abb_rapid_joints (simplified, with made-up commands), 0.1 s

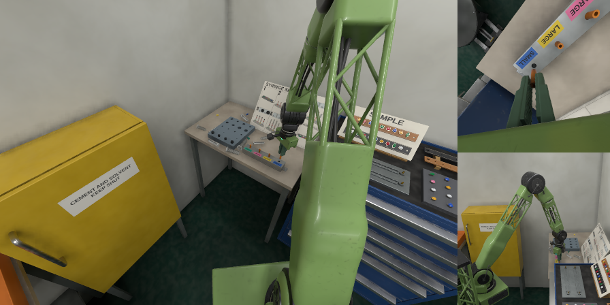R joints 13 33 127 0 19 59, 657 -138 86, 0 0 -100, 95 30 0, 8. Torso joints 616. Base. Head -5 44. Camera 22 187 741, 72 -6 -69, -9 -100 0
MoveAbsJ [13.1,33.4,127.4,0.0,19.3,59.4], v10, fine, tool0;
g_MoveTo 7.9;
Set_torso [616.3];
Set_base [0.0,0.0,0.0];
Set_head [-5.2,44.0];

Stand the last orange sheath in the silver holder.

MoveAbsJ [13.0,34.0,127.5,0.0,18.7,59.4], v30, fine, tool0;
g_MoveTo 0.0;
Set_base [-0.1,0.1,0.0];
